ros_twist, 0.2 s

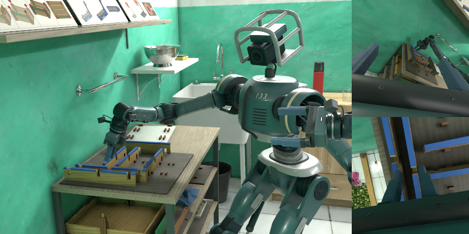R 636 -274 112, 26 -24 -93, -68 -73 0, 30. L 397 454 380, 60 -80 -7, -71 -57 42, 110. Base. Camera 1111 1209 681, -46 -85 -26, -88 48 -3

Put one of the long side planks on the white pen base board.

right_twist: {linear: {x: 0.020, y: -0.011, z: -0.047}, angular: {x: 0.00, y: 0.04, z: -0.07}}
right_gripper: {position: 0.030}
left_twist: {linear: {x: 0.000, y: 0.000, z: 0.000}, angular: {x: 0.00, y: 0.00, z: 0.00}}
left_gripper: {position: 0.110}
cmd_vel: {linear: {x: 0.000, y: 0.000}, angular: {z: 0.00}}
